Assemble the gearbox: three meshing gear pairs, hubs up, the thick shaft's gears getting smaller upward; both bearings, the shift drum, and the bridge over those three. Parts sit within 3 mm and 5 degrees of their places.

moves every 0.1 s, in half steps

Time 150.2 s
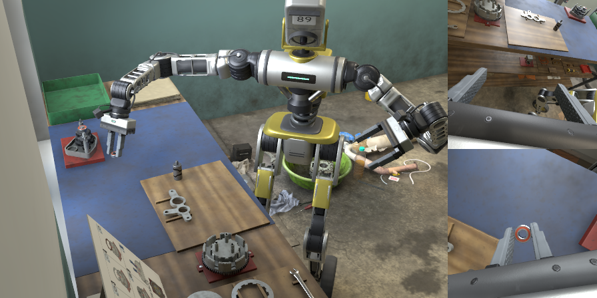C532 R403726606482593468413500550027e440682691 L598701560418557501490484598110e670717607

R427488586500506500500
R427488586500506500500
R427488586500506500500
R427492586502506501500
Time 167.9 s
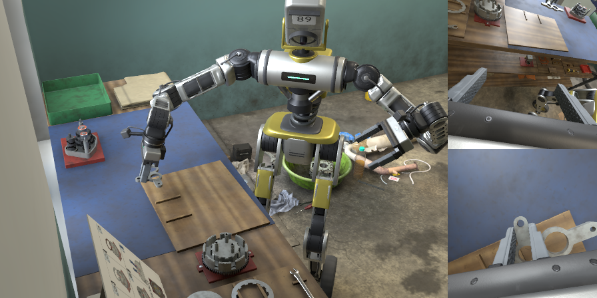C532 R430731578470595493480500598022e447698650 L598701560418557501490484598110e670717607

R421486578500502500500
R421488578
R419488578502502501500
R420486576
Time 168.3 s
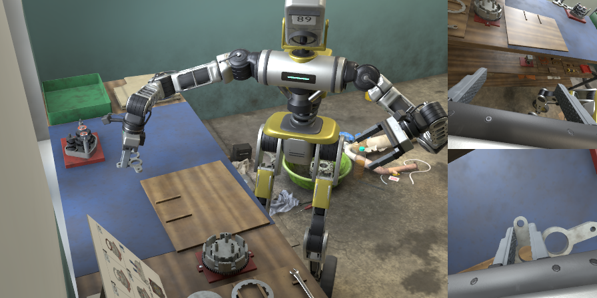C532 R412729595469595494481500598022e441694666 L598701560418557501490484598110e670717607

R422486576500504500500
R421486578
R421486578
R419486578500502500500
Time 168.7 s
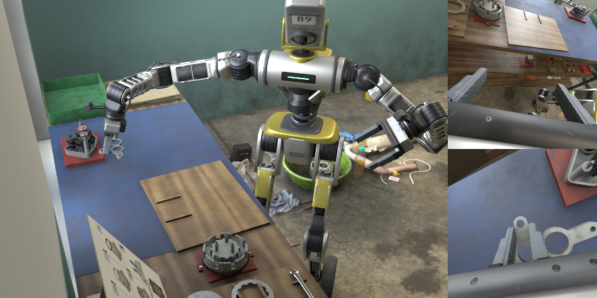C532 R395726612470595494483500599022e439689679 L598701560418557501490484598110e670717607

R420486576
R422488576
R421488578502502501500
R421488578
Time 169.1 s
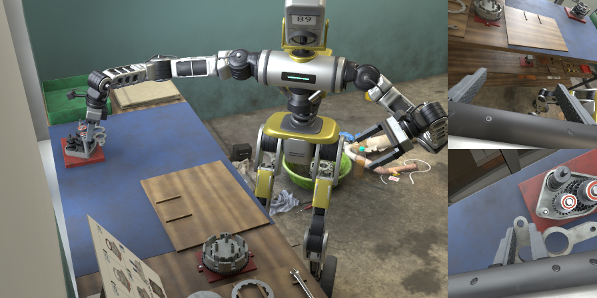C532 R377723629470595495484500599022e439685686 L598701560418557501490484598110e670717607

R422490576499502502500
R425496573499502502500
R431502566
R453512545
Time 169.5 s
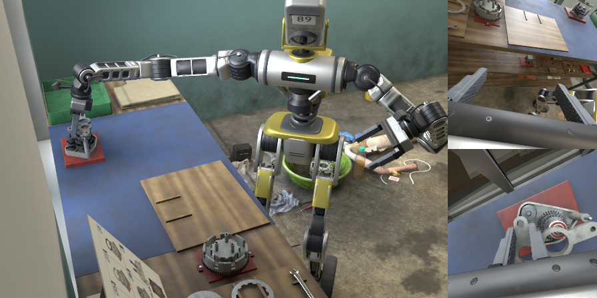C532 R362723644470595495485501599022e439684684 L598701560418557501490484598110e670717607

R475518524502502501500
R489512510
hold
hold
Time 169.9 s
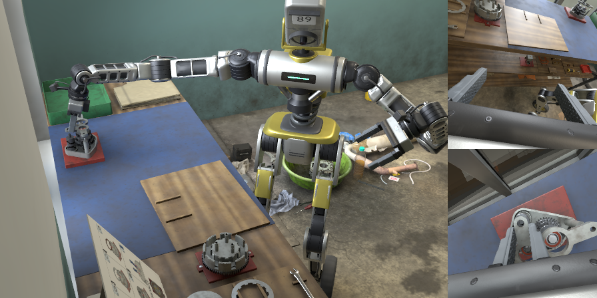C532 R359725646469595496486500599022e439684682 L598701560418557501490484598110e670717607

hold
R502506501
R502514501
R500520500
